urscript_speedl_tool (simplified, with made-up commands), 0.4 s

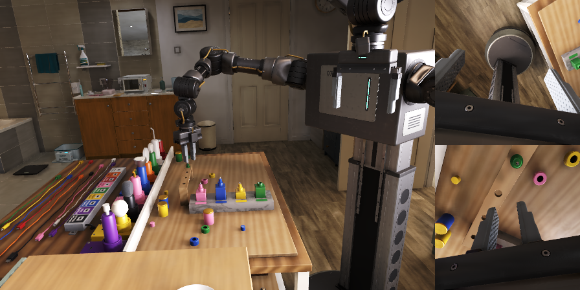R -136 433 1207, 0 100 0, 73 0 69, 27. L 325 147 715, 0 100 0, -72 0 69, 110. Base. Camera 580, -2 30 95, 100 5 0

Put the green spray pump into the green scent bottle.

right: speedl(in_tool([0.095, 0.049, 0.028, 0.01, -0.01, -0.04]), a=5)
right: rq_move(193)
left: speedl(in_tool([0.000, 0.000, 0.000, 0.00, 0.00, 0.00]), a=5)
left: rq_move(0)
set_base([0.000, 0.000, 0.000])
